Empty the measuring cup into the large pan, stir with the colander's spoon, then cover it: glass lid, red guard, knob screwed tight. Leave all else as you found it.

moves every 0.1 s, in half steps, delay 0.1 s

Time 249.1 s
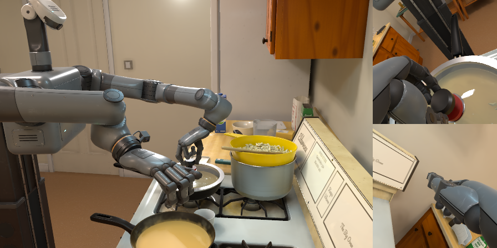C516 R492584399532591472568458440000t566595579i527581604m506585610r484579605e379527396 L500614524500600500598500522028t516477624i526428625m506437623r486457556e463560587

Lt500501500i500498500m500498500
L498496501t500501500m500498500
L498496501t500503500i500497500m500497500
L500490500t501509500i501492500m500487501r500502504
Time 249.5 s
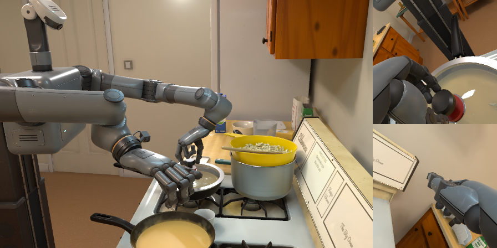C516 R492584399531591472568458440000t566595579i527581604m506585610r484579605e379527396 L500613524500600500598500522032t516479624i526425625m506435623r486457556e463560587

L500482500i501493500m500487501r500501505
L500472500t501506500i500497500m500489501r500501505e504472505
L500462500498496501500t500502500r500501506e505460509
L505452496494486502500r500501505e504470510
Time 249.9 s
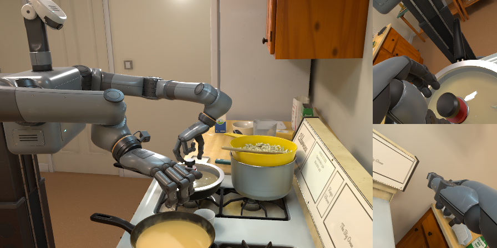C516 R492584399532591472568458440000t566595579i527581604m506585610r484579605e379527396 L500608524500600500597500522050t517487624i527419625m506421624r487459561e464557588

L509450495491476505500r500501504e499480517
L515454493485464507500t500499500r500500502
L522458489482452510500
L524462488479444513500r500500501
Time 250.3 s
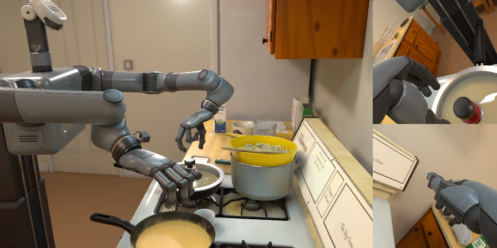C516 R492584399531591472568458440000t566595579i527581604m506585610r484579605e379527396 L502598522497600491590506543050t517487624i527420625m506420625r487460566e464552591

L526466488478440514500
L526468488476438512500
L525468486476438512500
L522466486476438512500
